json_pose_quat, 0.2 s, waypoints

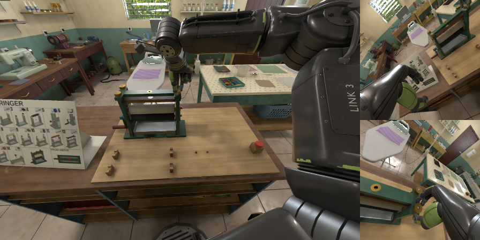R 538 -161 282, -1 -1 -100, 83 -55 0, 29, tips 14 25 124, 25 70 126, 6 68 125, -10 43 57, -22 42 52. L 352 331 340, 0 0 -100, -97 26 0, 40, tips 14 -20 124, 24 -74 126, 7 -75 125, -10 -40 66, -22 -40 59. Base. Head -18 42. Camera 101 -25 527, 70 -24 -67, -32 -95 0
{"right": {"position": [0.538, -0.161, 0.282], "rotation": [0.001, 0.881, 0.472, -0.005], "gripper": 0.029, "thumb": [0.014, 0.025, 0.124], "index": [0.025, 0.070, 0.126], "middle": [0.006, 0.068, 0.125], "ring": [-0.010, 0.043, 0.057], "little": [-0.022, 0.042, 0.052]}, "left": {"position": [0.352, 0.331, 0.340], "rotation": [0.003, 0.610, -0.793, 0.001], "gripper": 0.040, "thumb": [0.014, -0.020, 0.124], "index": [0.024, -0.074, 0.126], "middle": [0.007, -0.075, 0.125], "ring": [-0.010, -0.040, 0.066], "little": [-0.022, -0.040, 0.059]}, "base": [0.000, 0.000, 0.000], "head": [-0.323, 0.733]}

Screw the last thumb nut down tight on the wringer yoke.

{"right": {"position": [0.539, -0.161, 0.282], "rotation": [-0.001, 0.737, 0.676, -0.002], "gripper": 0.031, "thumb": [0.015, 0.024, 0.124], "index": [0.025, 0.071, 0.125], "middle": [0.007, 0.069, 0.125], "ring": [-0.010, 0.040, 0.061], "little": [-0.021, 0.039, 0.057]}, "left": {"thumb": [0.015, -0.019, 0.124], "ring": [-0.010, -0.040, 0.065], "little": [-0.021, -0.040, 0.059]}}
